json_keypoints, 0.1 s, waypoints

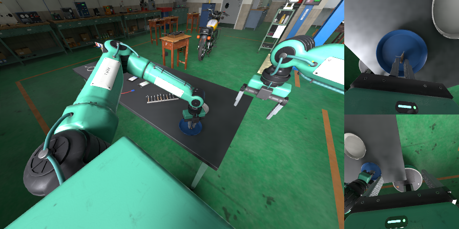R 578 10 252, 0 0 -100, 0 -100 0, 110. L 518 224 31, 0 -1 -100, 76 -64 1, 14. Camera 119 52 567, 54 43 -72, 62 -78 0
{"right": {"points": [578.3, 10.4, 371.9, 578.0, 75.1, 251.8, 578.0, -54.9, 252.1]}, "left": {"points": [518.3, 225.5, 151.1, 531.2, 213.3, 31.2, 505.1, 235.3, 31.0]}}

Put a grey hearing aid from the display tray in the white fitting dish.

{"right": {"points": [577.9, 10.2, 372.1, 577.8, 75.1, 252.0, 577.7, -54.9, 252.2]}, "left": {"points": [521.2, 229.5, 182.3, 534.4, 219.1, 62.2, 508.4, 241.1, 62.3]}}
